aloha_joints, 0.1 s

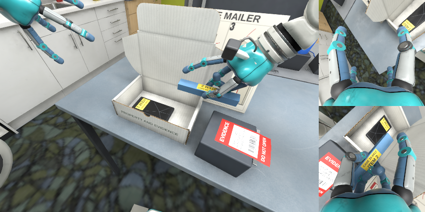R joints 37 26 -42 101 60 -75 66, 430 -37 148, 8 55 -83, 99 -15 0, 19, tips 0 -20 124, 72 0 123, 0 12 123, 18 0 79. L joints 17 0 22 132 18 -109 69, 446 323 246, 65 -17 -74, -26 -97 0, 126, tips 0 73 123, 73 0 123, 0 -73 123, -73 0 123. Torso joints 596. Base. Head 14 46. Camera 154 19 352, 67 17 -72, 24 -97 0
[0.288, 0.008, 0.384, 2.297, 0.309, -1.906, 1.199, 1.00, 0.000, 0.073, 0.123, 0.073, 0.000, 0.123, 0.000, -0.073, 0.123, -0.073, 0.000, 0.123, 0.654, 0.459, -0.737, 1.763, 1.054, -1.314, 1.148, 0.15, 0.000, -0.020, 0.124, 0.072, 0.000, 0.123, 0.000, 0.012, 0.123, 0.018, 0.000, 0.079, 0.596, 0.000, 0.000, 0.000, 0.243, 0.801]

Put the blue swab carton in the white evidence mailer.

[0.288, 0.008, 0.385, 2.296, 0.310, -1.906, 1.198, 1.00, 0.000, 0.073, 0.123, 0.073, 0.000, 0.123, 0.000, -0.073, 0.123, -0.073, 0.000, 0.123, 0.718, 0.306, -0.796, 1.625, 0.958, -1.278, 1.212, 0.03, 0.000, -0.010, 0.120, 0.072, 0.000, 0.123, 0.000, -0.001, 0.116, 0.018, 0.000, 0.079, 0.596, 0.000, 0.000, 0.000, 0.242, 0.801]
